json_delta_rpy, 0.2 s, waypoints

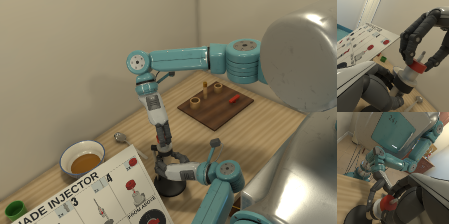R 481 -15 232, -1 -2 -100, -85 53 0, 34, tips 15 22 124, 24 71 125, 6 71 125. L 475 -12 143, 89 -31 -33, -33 -94 0, 25, tips 15 -26 124, 24 -65 126, 6 -65 125. Base. Camera -16 375 857, 58 -49 -65, -71 -70 -10

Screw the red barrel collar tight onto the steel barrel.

{"right": {"position": {"x": -0.7, "y": -0.9, "z": 0.8}, "rotation": {"roll": 0.2, "pitch": -0.1, "yaw": -45.4}, "grip": 0.19, "thumb": {"thumb_x": 0.9, "thumb_y": 12.7, "thumb_z": -2.4}, "index": {"index_x": -1.0, "index_y": -7.0, "index_z": -1.0}, "middle": {"middle_x": 0.0, "middle_y": -6.0, "middle_z": -1.0}}, "left": {"position": {"x": -0.1, "y": -1.1, "z": -0.4}, "rotation": {"roll": 0.1, "pitch": -0.1, "yaw": 0.0}, "grip": 0.10, "thumb": {"thumb_x": 3.0, "thumb_y": -14.9, "thumb_z": -4.0}, "index": {"index_x": -1.9, "index_y": 9.9, "index_z": -2.5}, "middle": {"middle_x": 0.5, "middle_y": 6.6, "middle_z": -2.3}}}
